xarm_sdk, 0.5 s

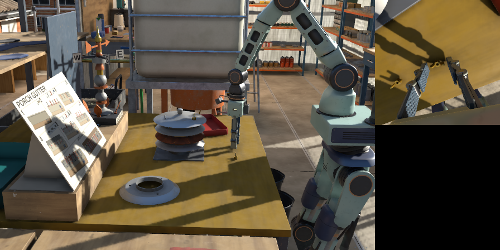R 414 -69 910, 0 1 -100, -22 -97 -1, 46. Base. Camera 556 1664 1548, 3 -95 -31, -100 -4 1
arm.set_servo_cartesian([413.8, -69.4, 910.0, -179.6, 0.1, -12.9])
arm.set_gripper_position(284)
base.move(0.0, 0.0, 0.0)

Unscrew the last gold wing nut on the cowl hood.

arm.set_servo_cartesian([415.8, -67.7, 937.3, -179.9, 0.0, -12.6])
arm.set_gripper_position(283)
